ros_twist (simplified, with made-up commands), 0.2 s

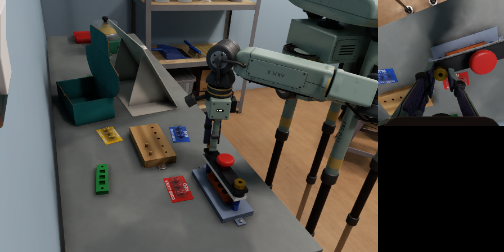R 563 108 123, 0 -1 -100, 29 96 -1, 25. Base. Camera 920 764 611, -34 -79 -51, -93 35 7

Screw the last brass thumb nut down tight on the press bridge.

twist: {linear: {x: 0.000, y: 0.001, z: -0.014}, angular: {x: 0.00, y: 0.00, z: 0.00}}
gripper: {position: 0.000}
cmd_vel: {linear: {x: 0.000, y: 0.000}, angular: {z: 0.00}}
